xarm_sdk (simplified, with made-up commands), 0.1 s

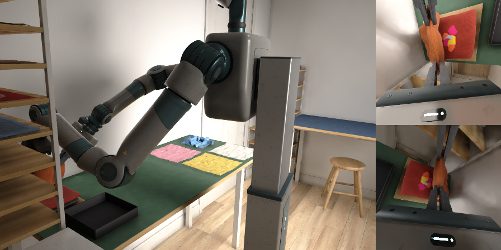R 690 295 951, 42 56 -72, 89 -11 44, 7. L 702 422 953, 44 0 -90, -89 11 -44, 9. Base. Camera -312 1059 1396, 45 -86 -24, -88 -47 2
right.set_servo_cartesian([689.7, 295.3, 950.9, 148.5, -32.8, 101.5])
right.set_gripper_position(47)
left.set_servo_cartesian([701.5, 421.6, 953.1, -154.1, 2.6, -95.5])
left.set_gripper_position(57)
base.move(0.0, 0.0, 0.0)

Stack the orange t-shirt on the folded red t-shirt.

right.set_servo_cartesian([677.6, 296.6, 942.5, 147.3, -32.5, 102.1])
right.set_gripper_position(26)
left.set_servo_cartesian([689.9, 423.2, 944.6, -153.3, 2.6, -95.5])
left.set_gripper_position(35)
base.move(0.0, 0.1, 0.0)
